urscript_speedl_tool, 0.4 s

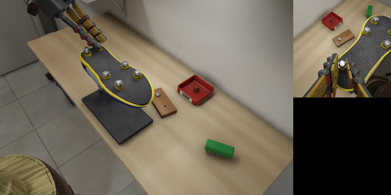R -152 387 563, 58 81 -8, -12 -2 -99, 17. Camera 632, 0 75 66, 100 1 0

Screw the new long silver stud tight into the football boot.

speedl(in_tool([-0.001, 0.004, -0.001, 0.27, 0.01, -0.39]), a=5)
rq_move(203)
